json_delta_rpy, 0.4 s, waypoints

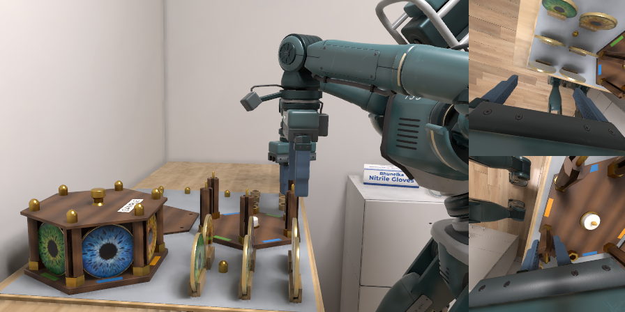R 361 -77 104, 0 0 -100, 90 44 0, 27. L 385 288 207, 0 0 -100, 0 -100 0, 110. Base. Camera 467 1045 373, 3 -99 -17, -100 -4 1

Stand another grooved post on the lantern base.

{"right": {"position": {"x": 0.0, "y": 0.0, "z": -5.8}, "grip": 0.00}, "left": {"position": {"x": -0.1, "y": 0.0, "z": 0.0}}, "base": {"forward": -0.2, "left": -0.2, "turn_left": 0.0}}
